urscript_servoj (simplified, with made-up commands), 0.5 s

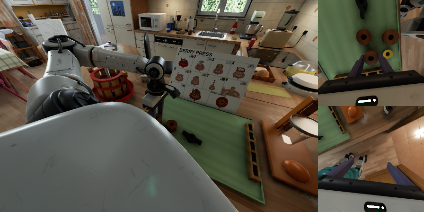R joints -12 130 47 106 137 -102 43, 330 -280 347, 0 0 -100, 0 -100 0, 128. L joints 35 95 -40 135 -90 84 -21, 289 368 51, 0 0 -100, -89 -46 0, 52. Torso joints 398. Base. Head 58 44. Camera 114 70 471, 38 61 -70, 85 -53 0
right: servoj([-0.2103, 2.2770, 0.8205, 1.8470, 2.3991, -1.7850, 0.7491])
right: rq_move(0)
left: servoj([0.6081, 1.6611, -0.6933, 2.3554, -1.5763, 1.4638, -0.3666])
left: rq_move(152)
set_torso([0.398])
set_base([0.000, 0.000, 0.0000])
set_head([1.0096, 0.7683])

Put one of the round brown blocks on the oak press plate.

left: servoj([0.8178, 1.9686, -0.7068, 2.2471, -1.2682, 1.5243, -0.7060])
left: rq_move(170)
set_base([0.000, 0.000, -0.0003])
set_head([1.0077, 0.7682])
